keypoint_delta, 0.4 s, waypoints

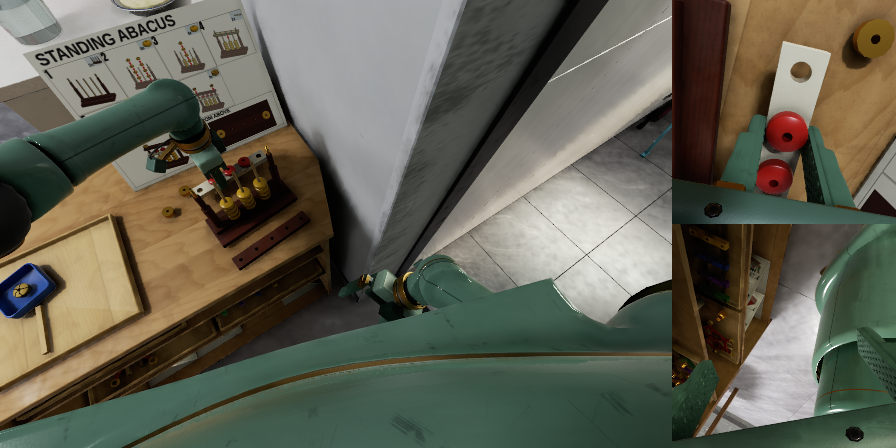R 63 647 119, -57 82 -6, 75 48 -46, 110. L -274 539 392, 0 100 0, -63 0 78, 29. Camera 1323, 0 89 45, 100 0 0

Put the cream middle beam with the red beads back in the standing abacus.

R500500500500500500500500500 L499367453507501492495501507
